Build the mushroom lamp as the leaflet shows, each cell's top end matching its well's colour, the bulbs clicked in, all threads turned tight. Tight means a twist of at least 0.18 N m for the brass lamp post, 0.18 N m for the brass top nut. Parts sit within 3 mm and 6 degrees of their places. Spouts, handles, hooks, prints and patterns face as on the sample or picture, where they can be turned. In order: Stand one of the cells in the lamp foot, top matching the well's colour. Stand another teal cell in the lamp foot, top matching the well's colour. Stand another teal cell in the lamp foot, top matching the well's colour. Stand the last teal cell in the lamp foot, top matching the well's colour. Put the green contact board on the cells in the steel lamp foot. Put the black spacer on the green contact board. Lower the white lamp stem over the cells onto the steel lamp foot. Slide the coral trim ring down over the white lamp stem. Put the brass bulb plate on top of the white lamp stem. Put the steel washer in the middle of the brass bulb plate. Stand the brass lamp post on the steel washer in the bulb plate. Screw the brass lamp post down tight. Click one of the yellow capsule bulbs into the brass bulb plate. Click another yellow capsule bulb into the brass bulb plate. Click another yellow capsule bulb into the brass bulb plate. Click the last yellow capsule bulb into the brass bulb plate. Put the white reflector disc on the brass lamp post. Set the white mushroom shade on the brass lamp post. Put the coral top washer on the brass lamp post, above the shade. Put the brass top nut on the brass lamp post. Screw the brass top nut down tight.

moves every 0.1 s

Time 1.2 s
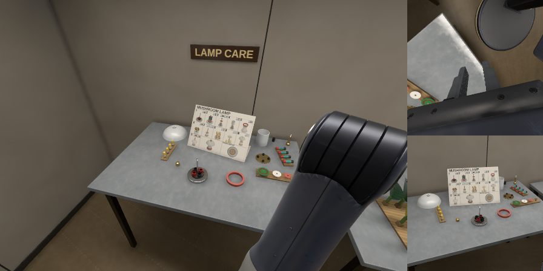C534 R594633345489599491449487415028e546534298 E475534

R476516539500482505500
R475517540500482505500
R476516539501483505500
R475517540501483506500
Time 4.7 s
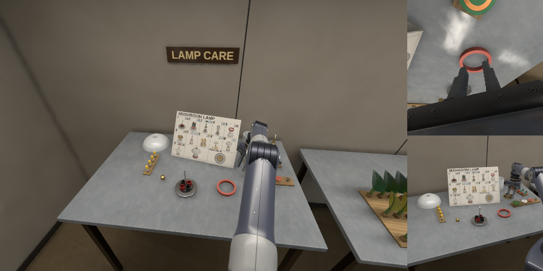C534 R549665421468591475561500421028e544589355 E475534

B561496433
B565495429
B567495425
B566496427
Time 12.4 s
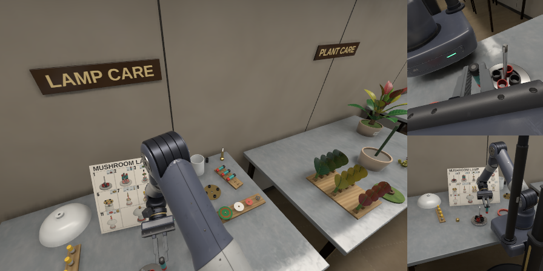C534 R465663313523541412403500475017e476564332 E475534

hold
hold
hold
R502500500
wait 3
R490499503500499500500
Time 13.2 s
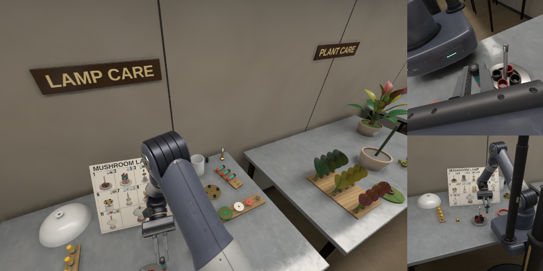C534 R465663313523541412403500475017e477564333 E475534

R477498506500498500500
R464496508500496500500
R459495506500495500500
R466493494500493500500
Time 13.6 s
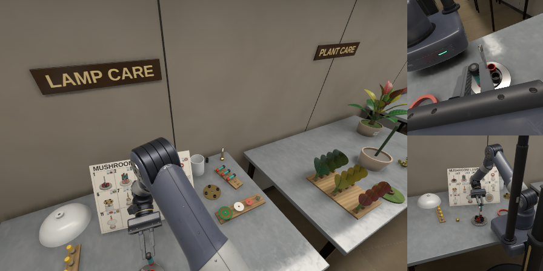C534 R452662316528541413405500470017e469569330 E475534

R477493482500491500500
R493498477500492500500
R505505480499495501500
R507511488
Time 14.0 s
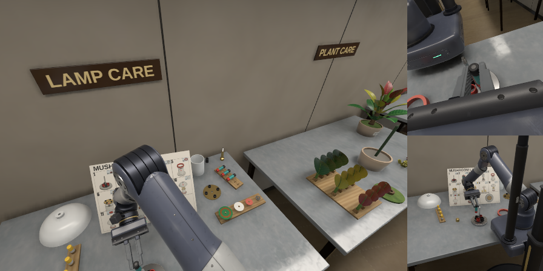C534 R447661308537541416409500459017e463569324 E475534

R503513496
R502509499
R501503500
hold
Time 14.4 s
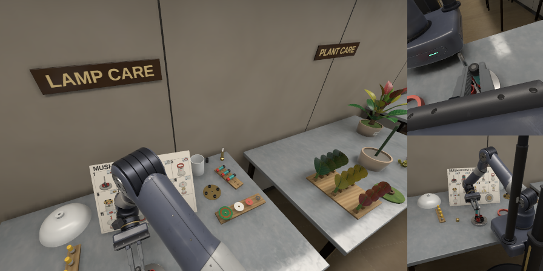C534 R447665307537541416409499459017e462571325 E475534

hold
R502503500
R502506500
R502507500
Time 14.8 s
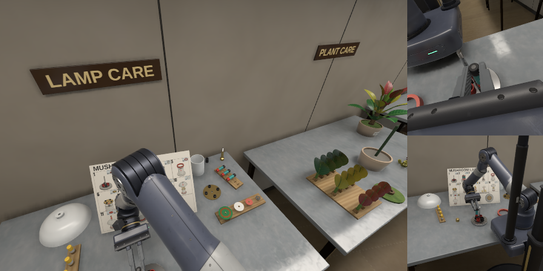C534 R447667307537541416409499459017e461572325 E475534

R501506499
hold
hold
R501500500
hold
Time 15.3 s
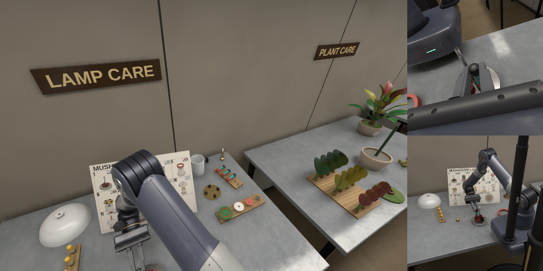C534 R447669307537541416409499459017e461574326 E475534

R501500500
R501505500
R501511500
R501512500
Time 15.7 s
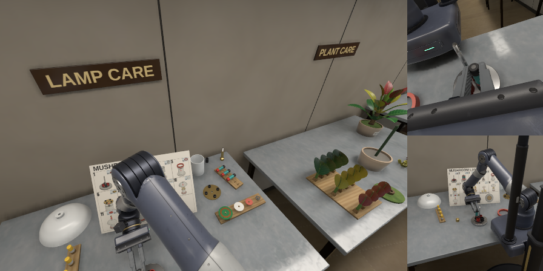C534 R447671307537541416409499459017e460576327 E475534

R501509500
R501505500
hold
R501500500501500500500
hold
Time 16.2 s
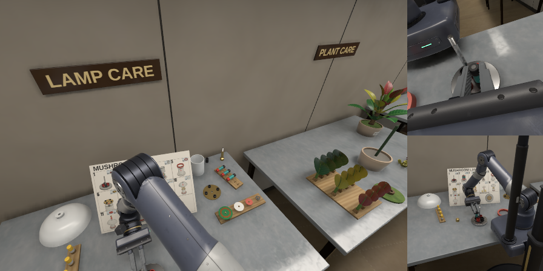C534 R447674307537540416409500459017e459578327 E475534

R501501500500500500512
hold
hold
hold
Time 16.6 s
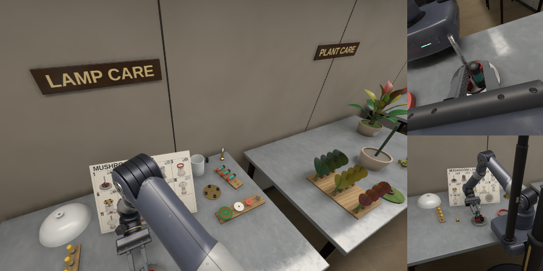C534 R447674307537540416409500459029e459578327 E475534

R501497500
R498492506
R497486513501500501500
R502483519501499504500
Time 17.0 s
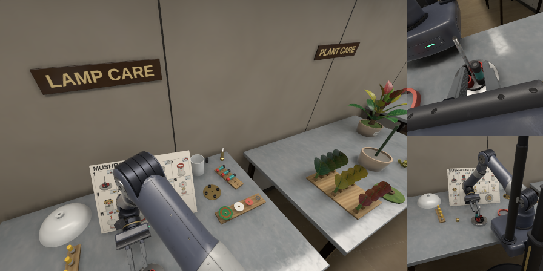C534 R446670311537542417409499459029e460576328 E475534

R510483522501497508500
R521487523502495512500
R530492522503494516500
R535493523503493517500
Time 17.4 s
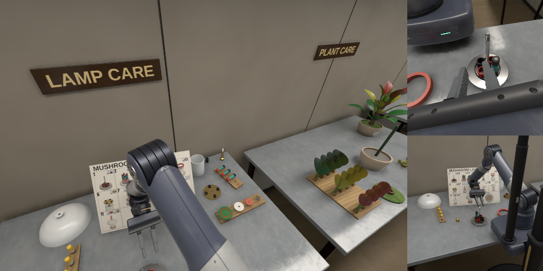C534 R456665321533551421414483452029e469568330 E475534

R535494524503492517500
R534495524503491517500
R534495525504490517500
R534495526504490516500
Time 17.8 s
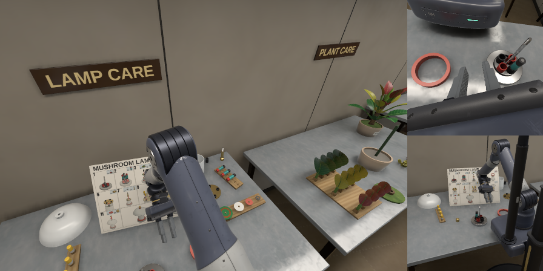C534 R470663332529563428428465440029e481560331 E475534

R533496526504490516500
R532497527504490515500
R532497528505489515500
R532498530505489515500
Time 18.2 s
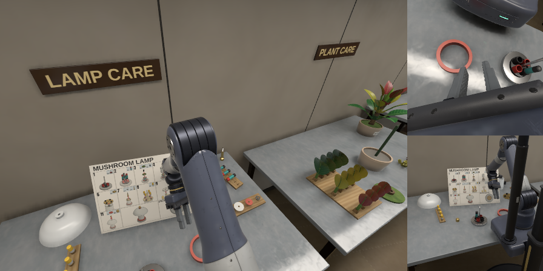C534 R484662344524574437447455428029e492554332 E475534

R532499531505488515500
R531500533506488514500
R530501533506488513500
R530502534506487513500
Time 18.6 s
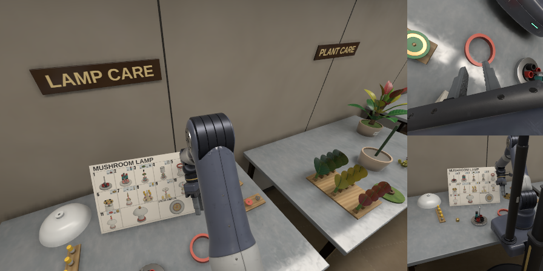C534 R497662358517583447471453417029e502552333 E475534

R530503535506487513500
R530504537506487513500
R529505537506486512500
R528506538507486511500
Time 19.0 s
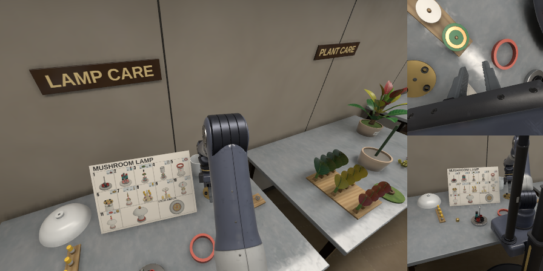C534 R510664375511590457497457410029e511553337 E475534

R528506539508486511500
R528507542508486511500
R528507542508486510500
R528509543508485510500
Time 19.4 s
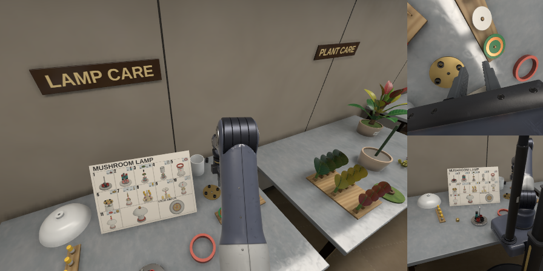C534 R522668393504595470523470407029e519559343 E475534

R527509543508485509500
R526509544509486509500
R526509545510486509500
R526510545510485508500
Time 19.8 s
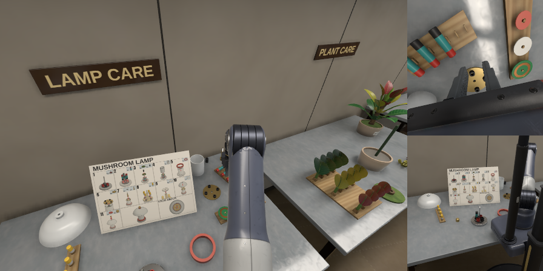C534 R534672412496598482546486412029e528568350 E475534

R525510544509485507500
R522509539509487506500
R517506530507490504500
R508503516504495502500
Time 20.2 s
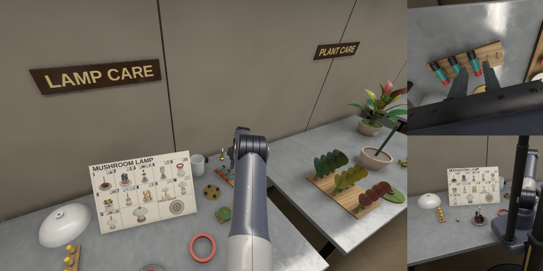C534 R543676428491599492561499421029e534581356 E475534

R502501505
R500499499501500500500
hold
hold
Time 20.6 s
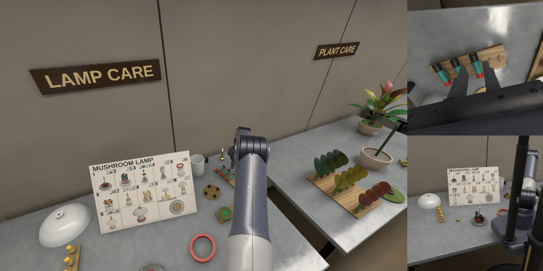C534 R543676428491599493561500421029e535582357 E475534

hold
hold
R499499499
R498498499
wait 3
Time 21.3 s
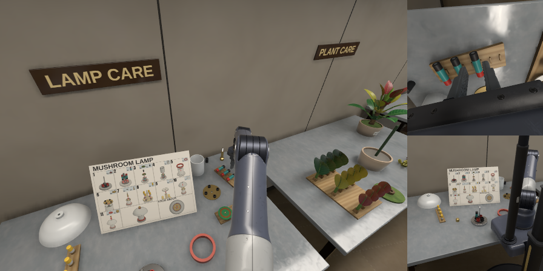C534 R543675428491599493561500421029e535582356 E475534

R500508498
R500517498
R500523498
R500523499
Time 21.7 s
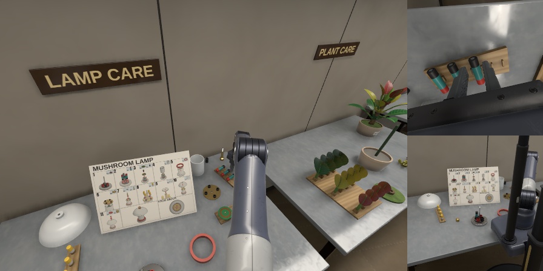C534 R543683428491599493561500421029e535585358 E475534

R500519499
R500512499
R500506499
hold
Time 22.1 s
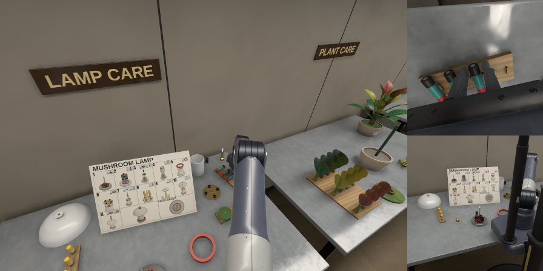C534 R543688428491599493561500421029e535588359 E475534

hold
R500499499500500500471
hold
hold
hold
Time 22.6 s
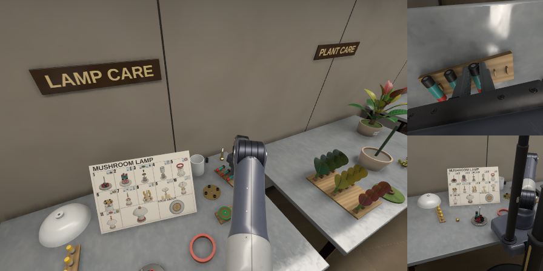C534 R543688428491599493561500421017e535588359 E475534

hold
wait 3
R500495499
R500487499
R498481497500502501500
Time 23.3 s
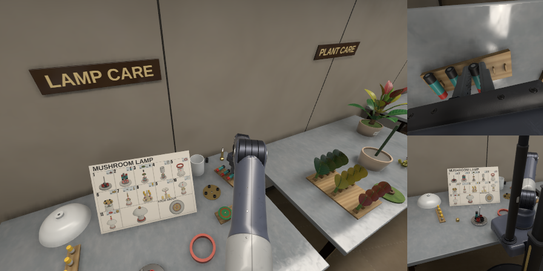C534 R542685428490599493561500421017e535587359 E475534

R496481493499505502500
R492485487497509503500
R487491481496513504500
R484495477495516504500
